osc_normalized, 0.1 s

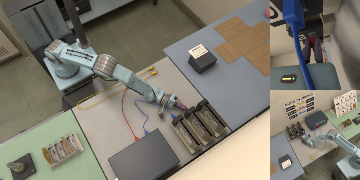R 710 420 911, 89 46 -6, -6 -1 -100, 11. Base. Camera 944 3 1981, -40 22 -89, 54 84 -3

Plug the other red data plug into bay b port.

[0.009, 0.000, 0.003, 0.000, 0.000, 0.000, 1.00, 0.000, 0.000, 0.000]
